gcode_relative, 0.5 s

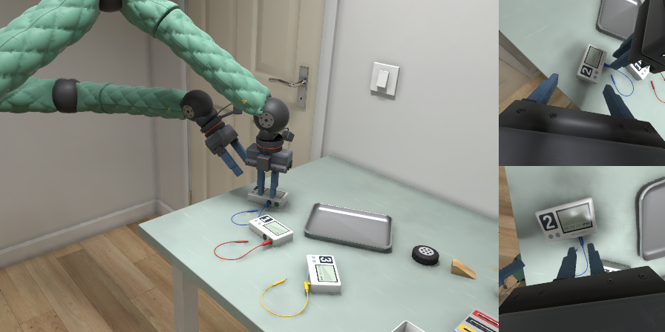R 726 -608 55, 0 0 -100, 26 -96 0, 22. L 762 -492 82, 23 -62 -75, -91 -41 6, 85. Camera -114 -1221 592, 71 57 -41, 64 -77 3

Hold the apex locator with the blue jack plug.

T1 G91 G1 X-0.1 Y-0.1 Z0.0
T2 G91 G1 X-4.9 Y-48.9 Z-19.4 A-3.1 B-4.6 C-7.6 S82.0
